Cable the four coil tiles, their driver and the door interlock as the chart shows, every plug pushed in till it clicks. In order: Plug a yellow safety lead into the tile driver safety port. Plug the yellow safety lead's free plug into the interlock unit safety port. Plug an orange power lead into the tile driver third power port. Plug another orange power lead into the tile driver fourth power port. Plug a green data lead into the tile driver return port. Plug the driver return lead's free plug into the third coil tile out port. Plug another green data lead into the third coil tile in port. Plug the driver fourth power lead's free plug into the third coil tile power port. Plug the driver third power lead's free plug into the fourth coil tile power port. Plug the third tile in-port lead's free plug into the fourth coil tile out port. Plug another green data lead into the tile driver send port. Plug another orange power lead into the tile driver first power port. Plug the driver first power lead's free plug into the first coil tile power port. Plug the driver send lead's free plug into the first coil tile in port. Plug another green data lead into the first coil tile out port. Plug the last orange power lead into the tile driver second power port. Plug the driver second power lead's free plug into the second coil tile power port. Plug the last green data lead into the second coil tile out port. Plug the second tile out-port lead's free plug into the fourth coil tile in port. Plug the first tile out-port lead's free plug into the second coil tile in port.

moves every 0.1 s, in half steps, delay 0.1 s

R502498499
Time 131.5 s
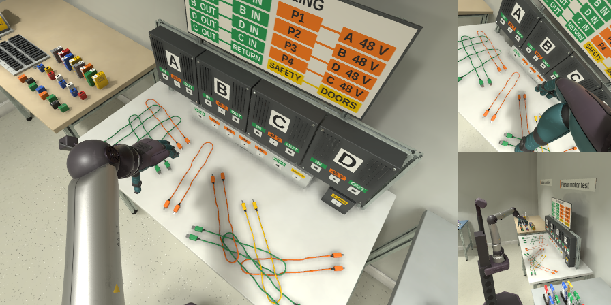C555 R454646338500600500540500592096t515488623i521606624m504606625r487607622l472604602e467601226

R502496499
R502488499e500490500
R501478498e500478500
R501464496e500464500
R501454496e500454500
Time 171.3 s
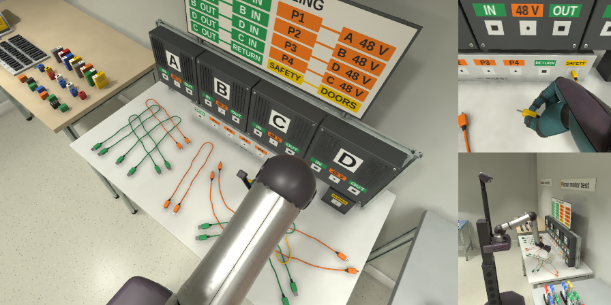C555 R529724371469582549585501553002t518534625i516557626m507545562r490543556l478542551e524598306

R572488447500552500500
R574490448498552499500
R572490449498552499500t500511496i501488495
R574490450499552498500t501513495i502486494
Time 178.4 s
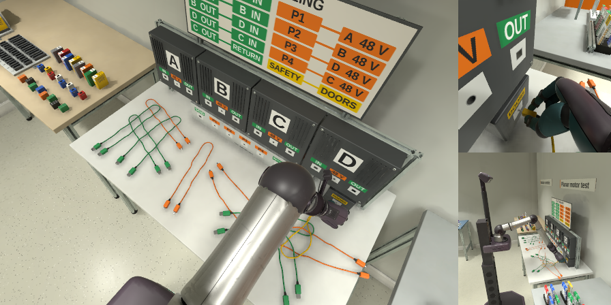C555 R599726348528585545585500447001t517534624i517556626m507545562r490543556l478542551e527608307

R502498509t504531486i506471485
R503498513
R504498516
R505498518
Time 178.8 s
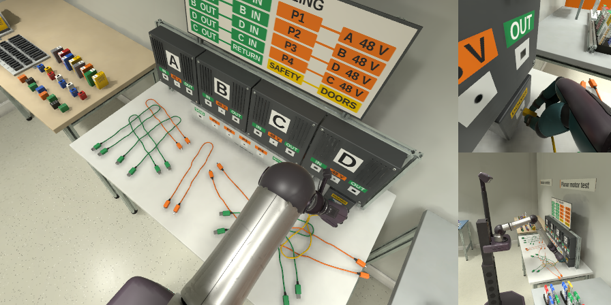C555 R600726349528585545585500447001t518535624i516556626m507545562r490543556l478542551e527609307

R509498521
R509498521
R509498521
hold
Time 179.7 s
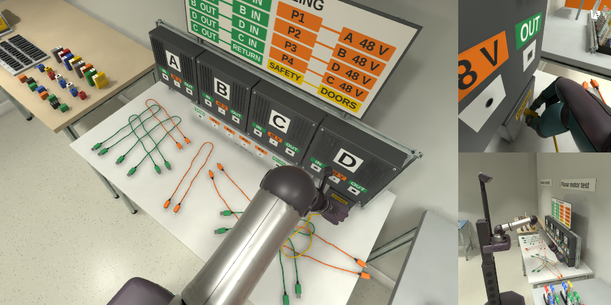C555 R601726351528585544584500446000t516535624i516557626m507545562r490543556l478542551e528610307

R499500496t500498500i500502500
R500498494t500496500i499504500
R493486488t500490500i499510499m500500502r500499502l500499501
R484472477t499490500i499511498m500499507r500496504l501498505
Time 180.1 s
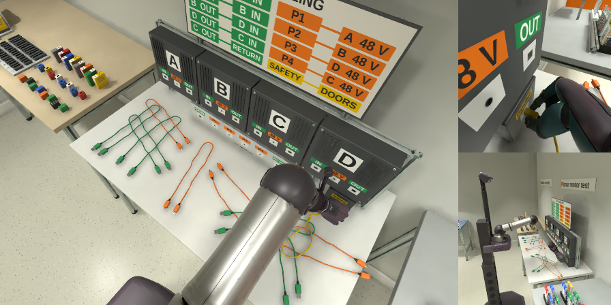C555 R601726351528585545585500447006t516532624i515561626m507545562r490543556l478542551e528609307

R462458456t499495500i500506499m500499505r500499505l500499504
R442452439t499500500i500501500m500499507r500499503l501498504
R435454426500506500500m500500505r500501505l501499504
R443462422500514500500m500500505l501499504
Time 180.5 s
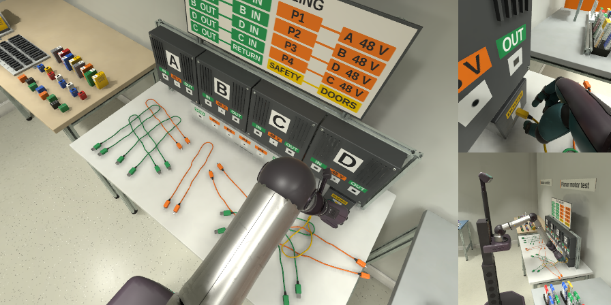C555 R595720344528585545585500447016t515525624i515569625m507543570r490541561l478539555e523599306

R464478426500526500500i500499500l500501503
R485490434502536499500m499500502r500500502l500500502
R504500441501544498500l500500501
R513504444501548498500r500499501
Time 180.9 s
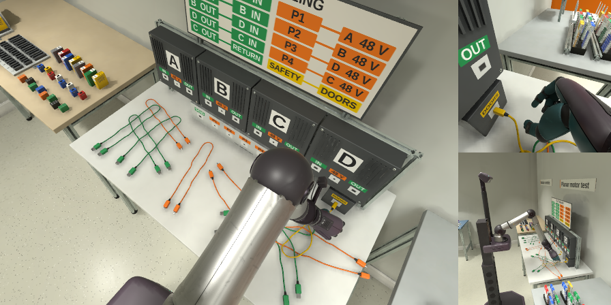C555 R590717333534584541576500436015t515526624i515568625m506543574r490541565l479539559e522594305

R519508445500550500500r500499501
R521510446500550500500
R522510448502552501500
R522508448501552498500
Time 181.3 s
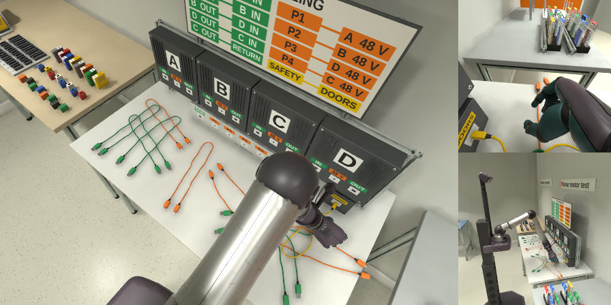C555 R593718324545584531556500417014t515526624i515568625m506543574r490540566l479539560e526597303

R522508448501552498500
R522508448501552498500
R522508448501550498500
R524508449501550498500
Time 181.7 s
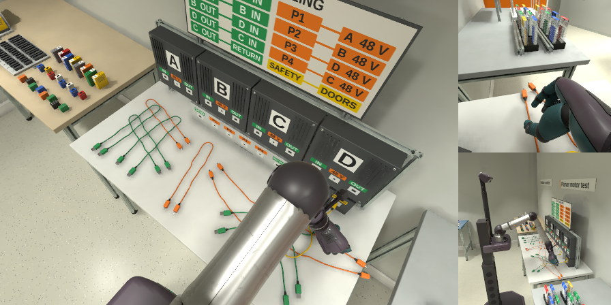C555 R597719316553583517531500405014t515526624i515568625m506543574r490540566l479539560e531601301

R524508449501550498500
R524508451501552498500
R524508449501552498500
R526508449501552498500
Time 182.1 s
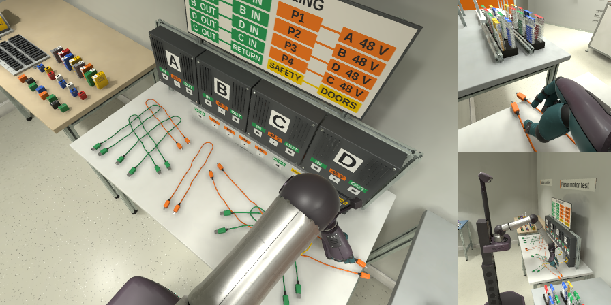C555 R602720307556583502504500400014t515526624i515568625m506543574r490540566l479539560e537607298

R529514448501550498500
R533520449501548498500
R532528459501536498500
R529532469500524500500
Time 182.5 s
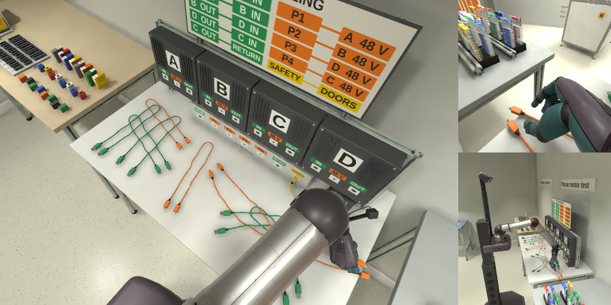C555 R607723299556582487476500403014t515526624i515568625m506543574r490540566l479539560e542616294

R519524482
R511514491
hold
hold
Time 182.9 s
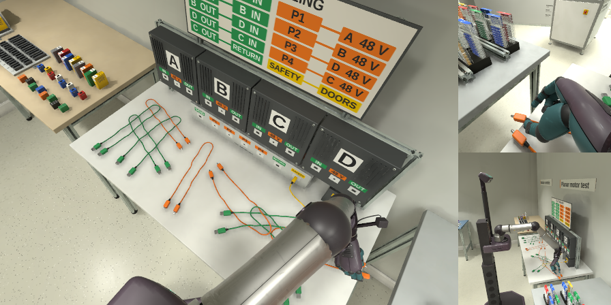C555 R610727296554582483469500405014t515526624i515568625m506543574r490540566l479539560e544621293

hold
R513516489500496500500e499518502
R526532482500492500500
R531548479
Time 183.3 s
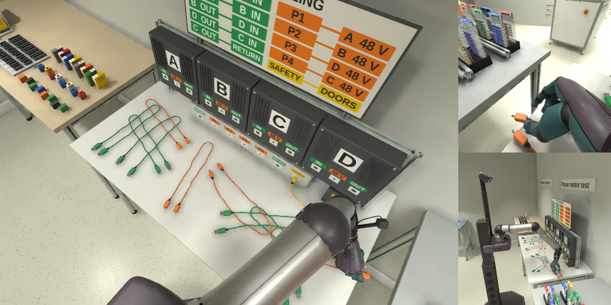C555 R612729295554582483471500404014t515526624i515568625m506543574r490540566l479539560e544623293

R526550482499494498500
R516538488
hold
hold
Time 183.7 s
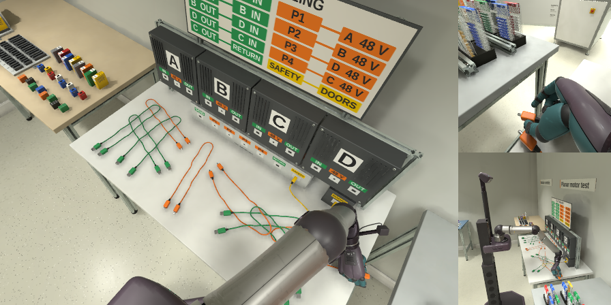C555 R615735293555582484473500404014t515526624i515568625m506543574r490540566l479539560e545630292

hold
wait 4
R498500501
hold
hold
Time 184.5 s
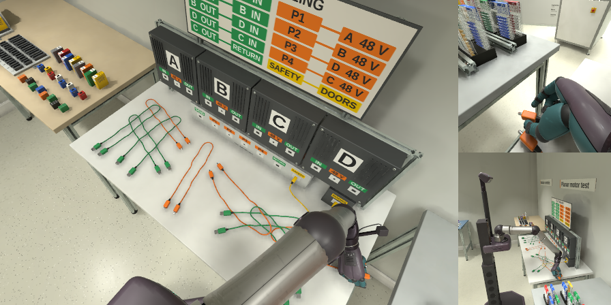C555 R615736293556582484473500404014t515526624i515568625m506543574r490540566l479539560e545630292

hold
R500498500t500504501i500495500
R499498502
R501498504t500504500i500494500
R501498504t500506500i501494500
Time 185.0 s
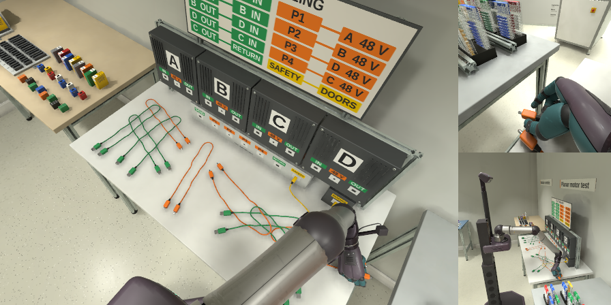C555 R615736294556582484473500404009t515529625i515564626m506543574r490540566l479539560e545631293

Rt500506500i501494500
Ri501494500
Rt500504499i500495499
Rt501511496i502488496m500500498r500500498l500500498
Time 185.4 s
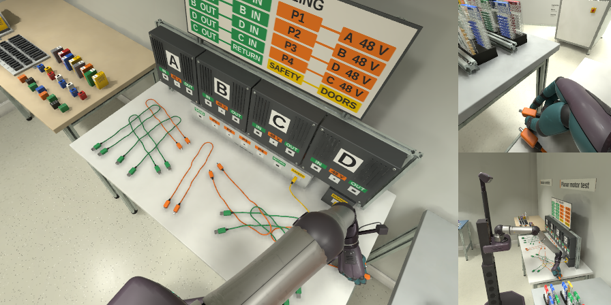C555 R615736294556582484473500404004t515533625i516560627m506543574r490540566l479539560e545631293

Rt502518493i503482492m501500497r500500497l501500497
Rt502521492i503480491
Rt502522492i503480492m500500497r500500497l501501497
Rm500500497r500500497
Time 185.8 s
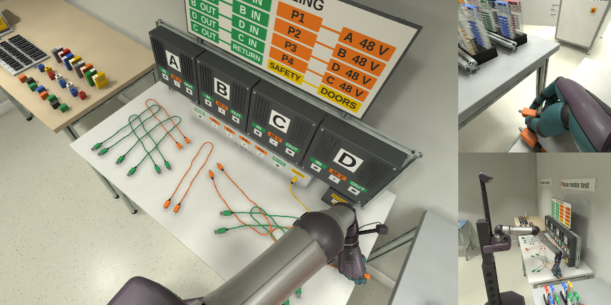C555 R615736294556582484473500404002t515534624i516558625m507543571r490540563l479539557e545631293

R498496499t503524491i504477491m500500497l500500498
R497484497t503525490i504475489m500500497r500500497l500500498
R493470494t504526489i503474488m500500497l500500498
R482458483m500500497r500501497l500501498
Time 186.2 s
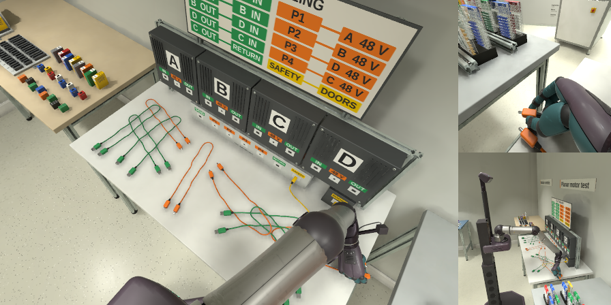C555 R615735294556582484473500404001t514535624i517558626m506544568r490540560l479540554e545629293

R465454468m500500497l500501498
R449456451m500500497
R434462436m500501498r499501499l500501499
R428468430e485414496
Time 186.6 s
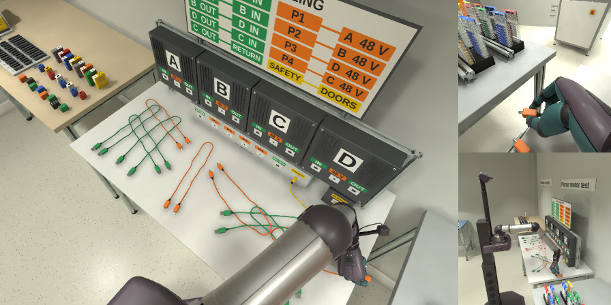C555 R610728289556581485473500404001t514535624i517558626m507544564r490541557l479541552e544616292

R424470428e482422497
R422472429t506525490m500501499r500501499l500501499e480428497
R422474429e478434498
R418476434
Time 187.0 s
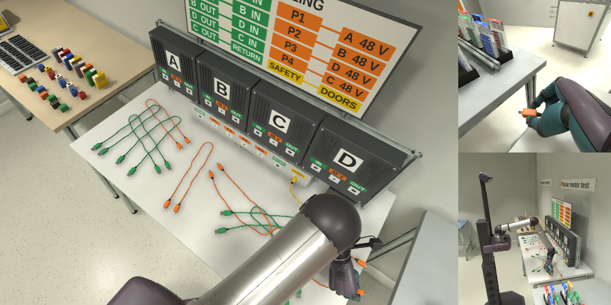C555 R599724278556581485474500404002t515535624i517558626m507545563r490542556l478542551e541604291

R416478442
R410480449
R406482456
R403484461
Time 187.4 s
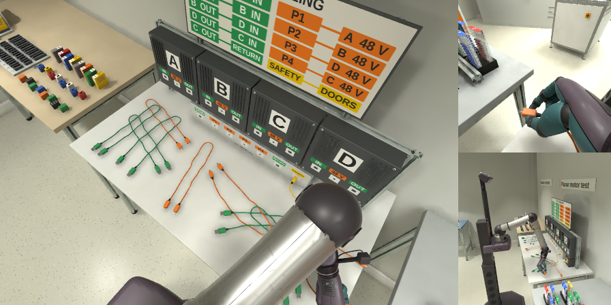C555 R586720269556581485473500404002t515535624i517558626m507545562r490542556l478542551e537596292

R399484466
R398486470
R397488474
R398488478
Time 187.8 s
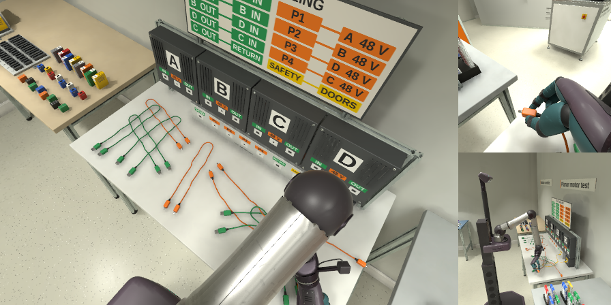C555 R570718264556581485473500404002t516535624i517558626m507545562r490542556l478542551e531591295

R398488487
R399490497
R398490507499500502500e454488531
R400490518
